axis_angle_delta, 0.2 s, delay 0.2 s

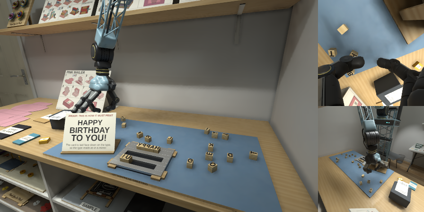R 688 283 105, -12 7 -99, -84 53 14, 26, tips 0 -26 158, 30 124 157, 0 23 160, -30 125 157. Camera 16 -167 374, 92 23 -31, 23 -97 -3

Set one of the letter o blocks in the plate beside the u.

position: -1.1 7.6 -4.4; rotation: 0.01 0.00 1.00 31.8; gripper: 2.6; thumb: 0.0 0.1 0.0; index: 0.0 0.0 0.0; middle: 0.0 0.0 0.0; ring: 0.0 -0.1 0.0
